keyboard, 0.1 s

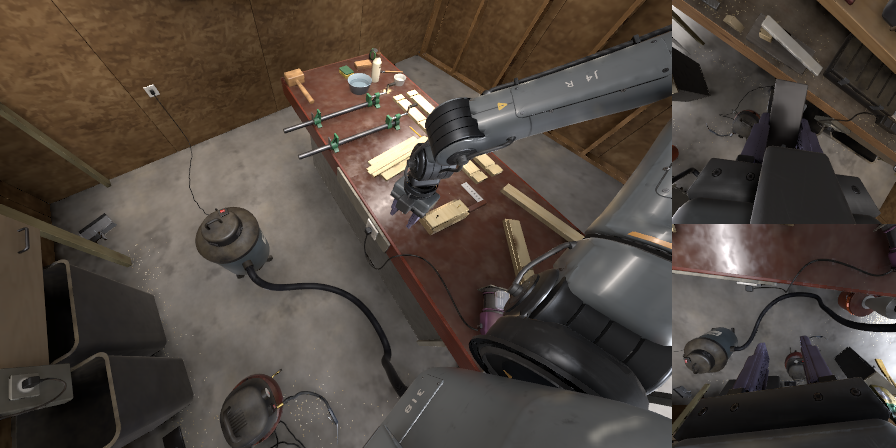R 184 529 303, 0 100 0, 69 0 -72, 45. L -772 429 -392, -29 90 -33, -84 -8 53, 40. Base. Camera 900, 0 88 47, 100 0 0

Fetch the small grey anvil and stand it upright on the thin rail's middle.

L> x10 B 7 -14 -1.4
